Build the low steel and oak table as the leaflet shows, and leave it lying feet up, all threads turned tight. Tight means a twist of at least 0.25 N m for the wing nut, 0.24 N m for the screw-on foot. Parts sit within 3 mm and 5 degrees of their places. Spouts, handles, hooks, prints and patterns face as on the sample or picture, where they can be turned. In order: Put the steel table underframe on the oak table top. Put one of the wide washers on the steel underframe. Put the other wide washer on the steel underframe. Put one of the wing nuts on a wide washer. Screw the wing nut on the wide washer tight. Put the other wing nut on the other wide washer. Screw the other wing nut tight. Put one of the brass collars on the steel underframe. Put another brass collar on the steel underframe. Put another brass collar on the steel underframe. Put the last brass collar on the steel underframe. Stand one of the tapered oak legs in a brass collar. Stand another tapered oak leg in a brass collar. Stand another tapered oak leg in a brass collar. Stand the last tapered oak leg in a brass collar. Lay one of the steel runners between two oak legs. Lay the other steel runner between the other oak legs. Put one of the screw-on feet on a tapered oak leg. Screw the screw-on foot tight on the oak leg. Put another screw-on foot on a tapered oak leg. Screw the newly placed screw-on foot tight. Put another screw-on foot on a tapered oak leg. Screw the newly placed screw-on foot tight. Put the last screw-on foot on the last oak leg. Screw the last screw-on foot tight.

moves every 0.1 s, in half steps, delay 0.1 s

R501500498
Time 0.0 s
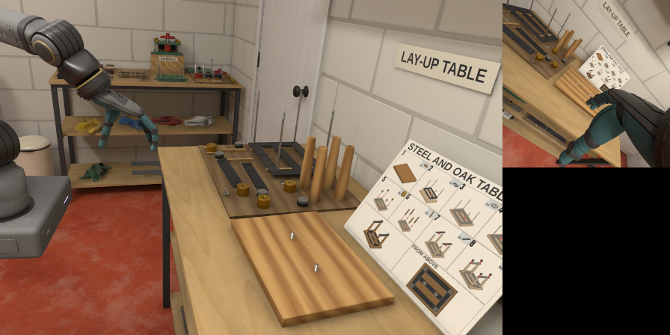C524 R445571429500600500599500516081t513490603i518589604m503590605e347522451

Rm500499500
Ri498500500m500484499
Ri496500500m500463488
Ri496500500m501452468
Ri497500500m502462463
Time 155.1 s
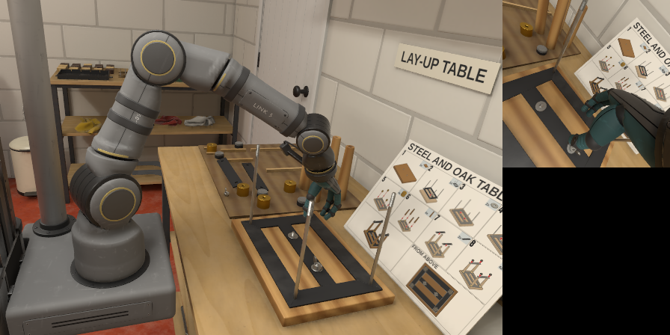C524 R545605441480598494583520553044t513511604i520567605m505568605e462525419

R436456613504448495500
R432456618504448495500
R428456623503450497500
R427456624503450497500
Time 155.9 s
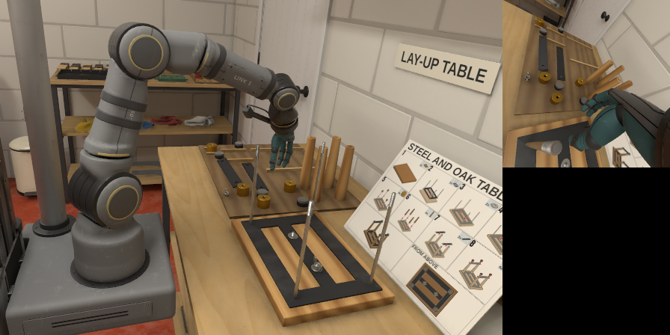C524 R523593478490599489543515589044t513511604i520567605m505568605e455523419

R436484601505448497500
R440492593504448498500
R443500583506448500500
R447508576506450500500e511514540
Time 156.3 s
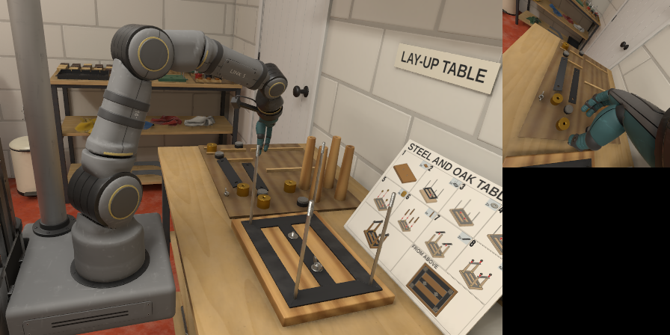C524 R514591494494599489517512598044t513511604i520567605m505568605e456525423

R450514568506448500500
R454520564507448498500
R459528555506448500500
R462534549506448500500
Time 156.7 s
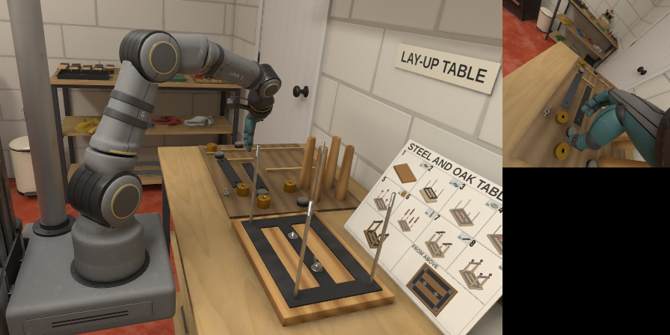C524 R506594504498600490489509599044t513511604i520567605m505568605e458527429

R465540541506448500500
R468546535506448500500
R470552530507448501500
R472558524506448502500
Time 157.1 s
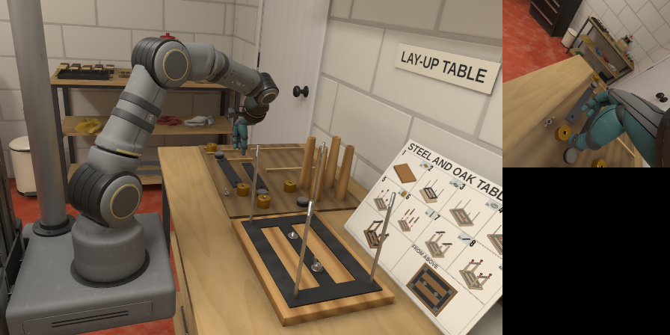C524 R501601511501600493462507592044t513511604i520567605m505568605e462531435

R477562518506448502500
R480568512506448502500
R482572506506448502500
R483576501506448502500
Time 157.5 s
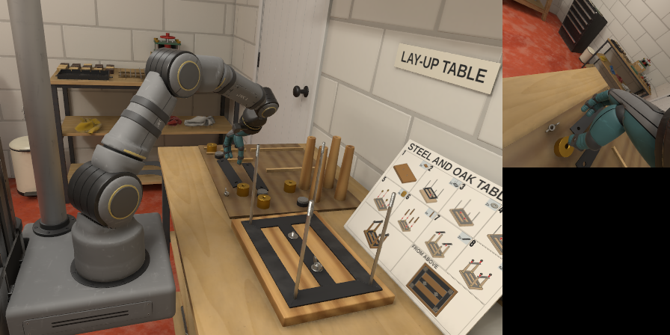C524 R497611513501600496437504578044t513511604i520567605m505568605e468537440

R487580497506448502500
R488580495505448504500
R491572495505456504500
R494558495503464503500
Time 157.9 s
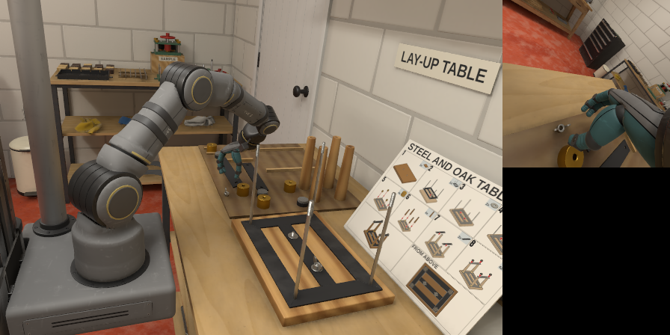C524 R495624513500600499418501558044t513511604i520567605m505568605e473545445

R495536496
R498518496
hold
R500500497500498500500
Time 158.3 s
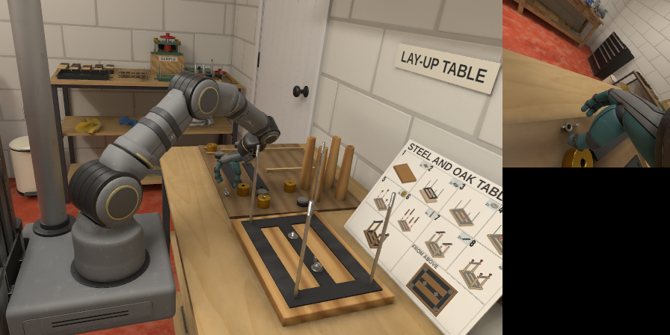C524 R494628513500600500413500550044t513511604i520567605m505568605e475548447

hold
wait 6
R500510497
R498522496
R498532496
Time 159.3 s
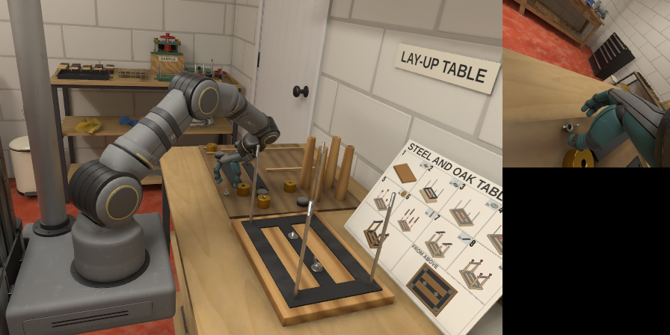C524 R494630513500600499413500549044t513511604i520567605m505568605e475548447

R500536497
R500534497e501514511
R501532498
hold
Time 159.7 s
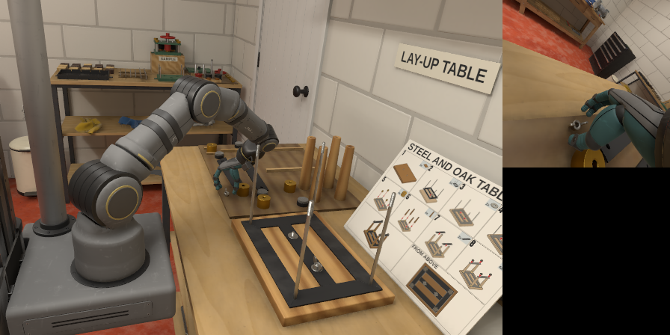C524 R494635513500600499413500549044t513511604i520567605m505568605e476550449

R501512498
hold
Rt500504500i500497500m500497500
Rt500506500i500495500m500495500
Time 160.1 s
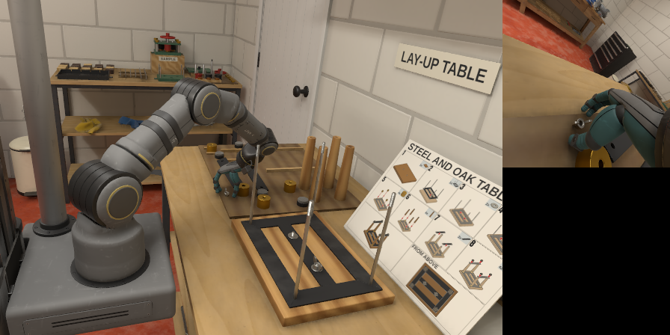C524 R494637513500600499413500549043t513512605i520567605m505568605e476551449

Ri500495500
Rt500505500i500495500m500495500
Rt500504500i500495500m500495500
Rt500504500i500495500m500495500
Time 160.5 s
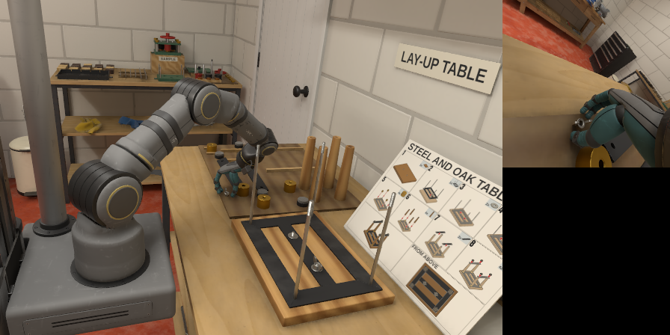C524 R494637513500600499413500549031t513518605i520561605m505561605e476551449

Rt500504500i500495500m500495500
Rt500504500i500495500m500495500
Rt500504500i500495500m500495500
Rt500505500i500495500m500495500
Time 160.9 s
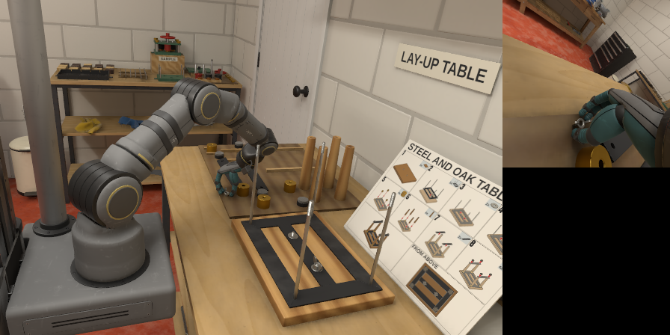C524 R494637513500600499413500549020t513522605i520555605m505555605e476551449

Ri500495500m500495500
Rt500505500i500494500m500495500
Rt500505500i500494500m500495500
Rt500505500i500494500m500495500
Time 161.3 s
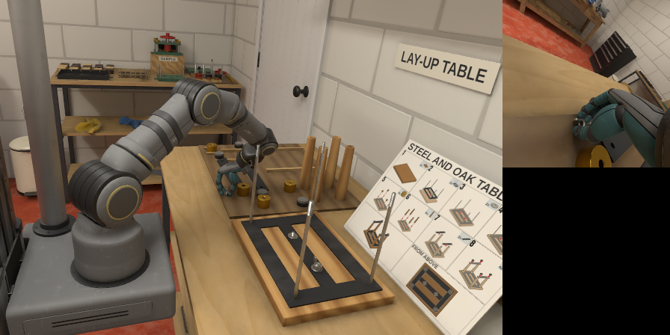C524 R494637513500600499413500549011t513526605i520549606m505550606e476551449

Rt500502499i500498499m500499499
Rt500506498i499498499m500498499
Rt501511496i499497498m500496497
Rt501513496i499495498m500495498
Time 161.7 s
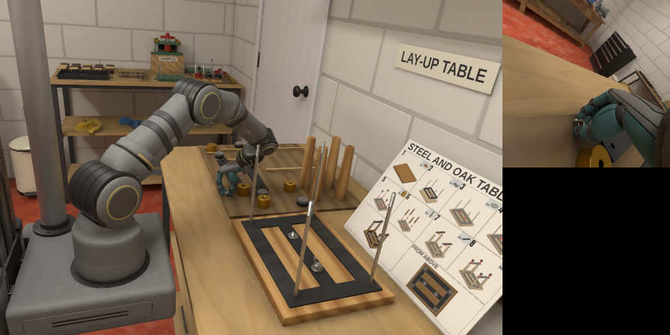C524 R494637513500600499413500549009t513527605i520548606m505550605e476551449

hold
Ri499494498m500494498
hold
hold
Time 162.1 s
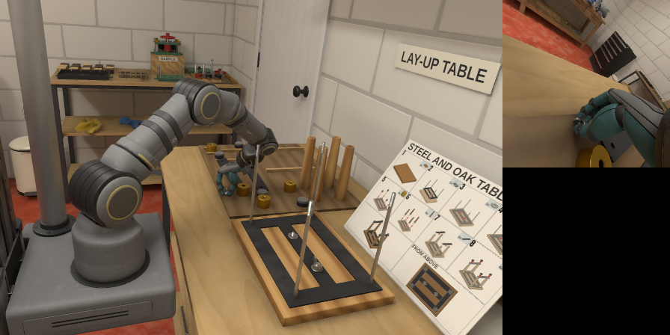C524 R494637513500600499413500549008t513528604i521548605m506550606e476551449

R501494498
R500482497e500482500
R500462497e500462500
R500444497e498446499
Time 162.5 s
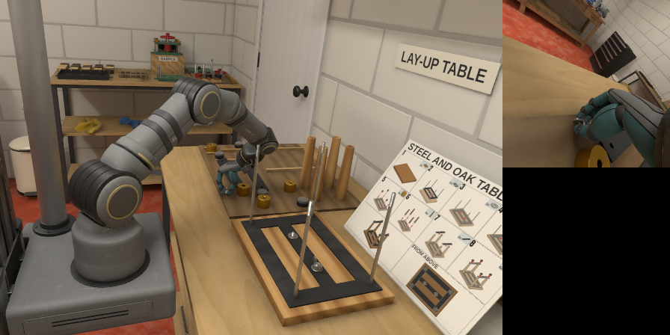C524 R494635513500600499413500549008t513528604i521547605m506550606e476549449

R501434498e498440499
R501432498e498438499
R501440498e500440500
R501458498e503452503
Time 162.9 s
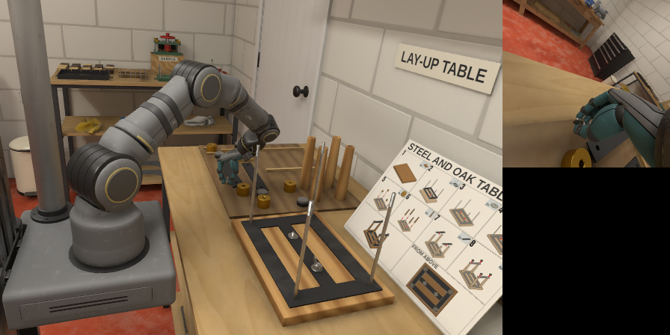C524 R494624513500600499413500549008t513528604i521547605m506550606e476539449

Re502472501
hold
hold
hold
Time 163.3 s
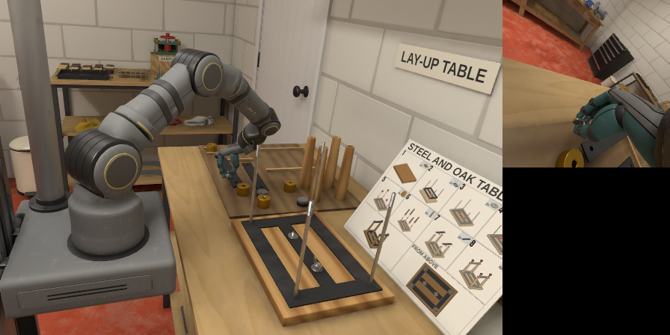C524 R494622513500600499413500549008t513528604i521547605m506550606e476536449

R501480493500506500500
R503460487500514500500
R507432480500526500500
R510412469500534500500
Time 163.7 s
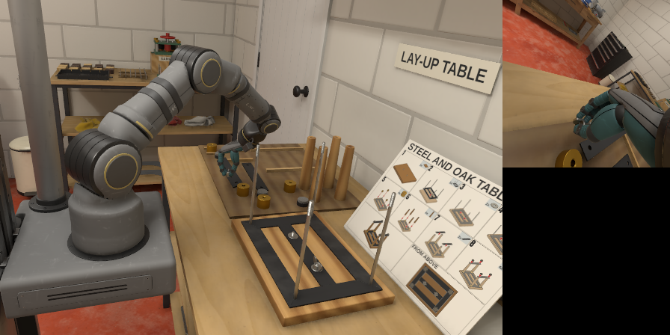C524 R494617511500600499416500554008t513528604i521547605m506550606e475532447

R520406457500542500500m499493497
R529412446500548500500
R540428434500552500500
R549446426502554501500
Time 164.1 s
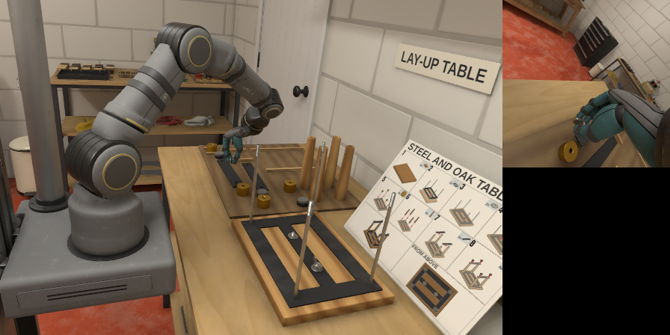C524 R498604504500600500432501573008t513528604i521547605m505549606e470521437

R558466418502552501500
R566484412500552500500
R574502406499552502500
R579516400499552502500
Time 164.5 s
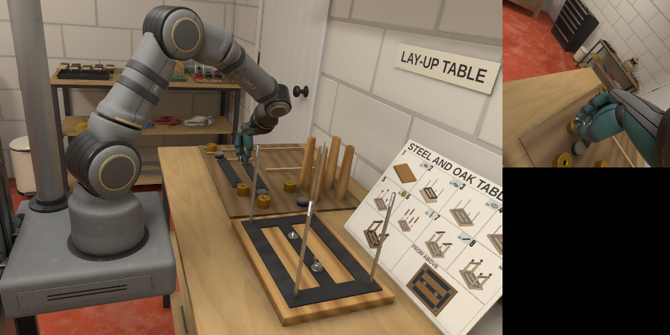C524 R508600491500600500455500589008t513528604i521547605m505549606e467515428

R586530395499552502500
R590540393500552500500e517502480
R590550393498552499500
R589554394498552499500
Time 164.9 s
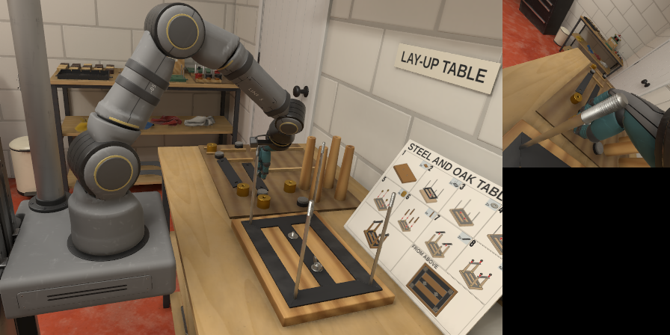C524 R521606475499600500482500598008t513528604i521547605m505549606e470515424

R586556397498552499500
R581556404500552500500
R572556414500552500500
R561556431500552500500
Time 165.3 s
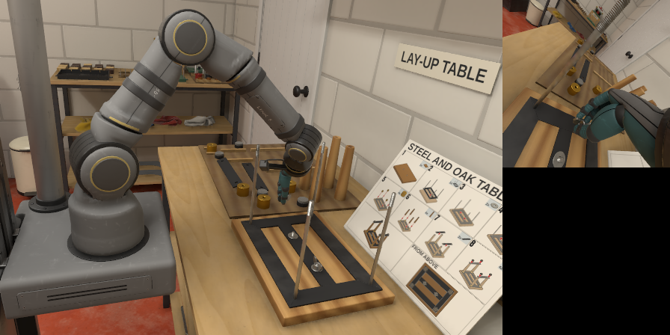C524 R534614460499600500510500599008t513528604i521547605m505549606e476518422

R541552454498548499500
R525546474498540499500
R512530489498526499500
R504516495
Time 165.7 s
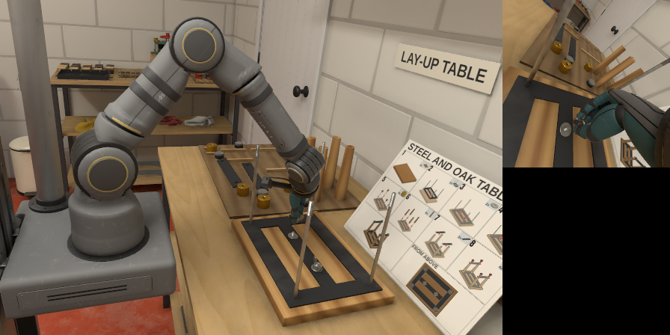C524 R540622454499600500533500594008t513528604i521547605m505549606e479520422

hold
hold
R500500500
hold
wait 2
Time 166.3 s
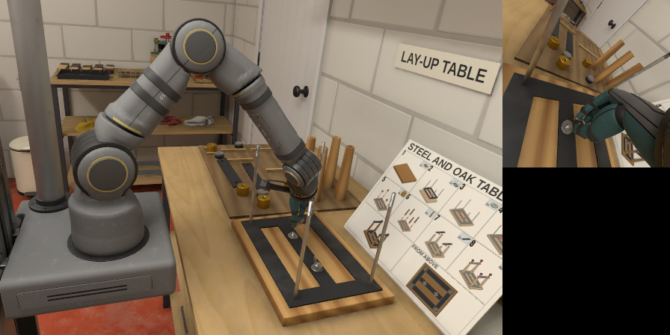C524 R540623454500600499535501594008t513528604i521547605m505549606e479520422

hold
R500500500
R502500501
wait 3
R499512502
R496526502501500498500
R496534502
